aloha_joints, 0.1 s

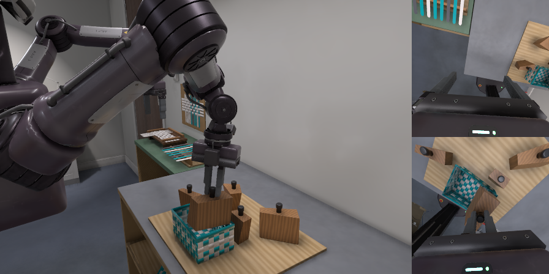R joints 138 38 -135 109 -70 36 -61, 441 -216 183, -12 1 -99, 53 -84 -8, 17. L joints 145 26 -138 86 -78 48 134, 524 232 304, 0 0 -100, 0 -100 0, 110. Torso joints 672. Base. Camera 41 -721 508, 58 77 -28, 79 -61 -2
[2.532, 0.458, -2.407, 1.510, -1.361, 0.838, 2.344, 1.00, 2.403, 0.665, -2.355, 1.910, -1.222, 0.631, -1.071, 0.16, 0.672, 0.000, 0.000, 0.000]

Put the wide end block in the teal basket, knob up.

[2.534, 0.460, -2.406, 1.513, -1.362, 0.837, 2.345, 1.00, 2.395, 0.692, -2.336, 1.944, -1.223, 0.574, -1.049, 0.00, 0.672, 0.000, 0.000, 0.000]
